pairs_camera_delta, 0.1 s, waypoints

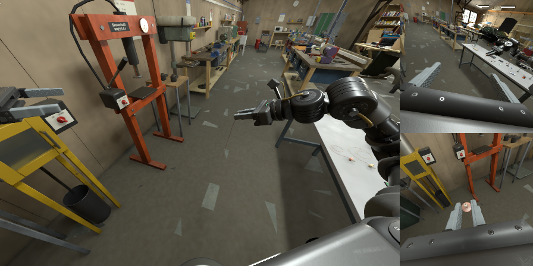R 153 -70 520, -72 2 70, 59 -52 62, 21. L -392 -92 362, 82 -25 52, 56 54 -63, 110. Base. Camera 624, 0 -76 -65

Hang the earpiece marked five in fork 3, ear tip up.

R: position x=+1 y=+0 z=-1 rotation rx=+0.7 ry=+0.1 rz=-0.4 grip=-3 | L: position x=+1 y=+0 z=-1 rotation rx=+0.0 ry=-0.1 rz=+0.0 | base forward=+70 left=-4 turn_left=-7.2
